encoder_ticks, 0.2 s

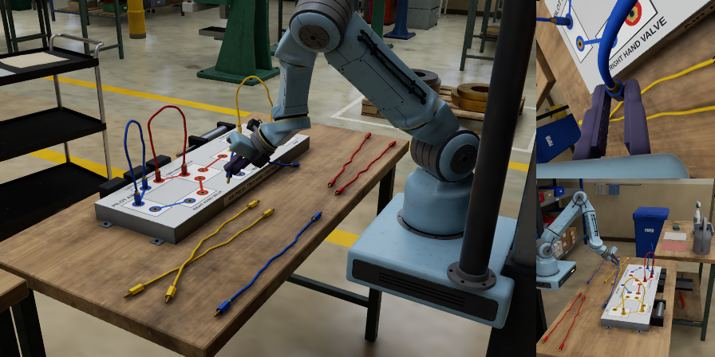R joints -52 43 -54 137 -30 -58 -62, 525 111 131, 65 26 -71, -31 -77 -56, 14. Torso joints 569. Base. Camera -180 1164 685, 46 -79 -42, -86 -50 1
1457,2534,1438,3607,1704,1390,1347,14,569,0,0,2048

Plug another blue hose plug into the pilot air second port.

1366,2578,1393,3586,1764,1413,1286,0,569,0,0,2048
